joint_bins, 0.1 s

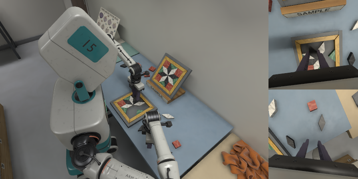R joints 97 42 -98 127 -88 84 104, 341 -141 71, 0 0 -100, -35 -94 0, 40. L joints 104 54 -109 126 92 -80 90, 361 213 61, 0 0 -100, 34 -94 0, 34. Torso joints 360. Camera 177 -481 927, 16 65 -74, 96 -26 -2

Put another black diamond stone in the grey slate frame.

128 128 128 128 128 128 128 79 127 127 128 127 127 129 128 55 128
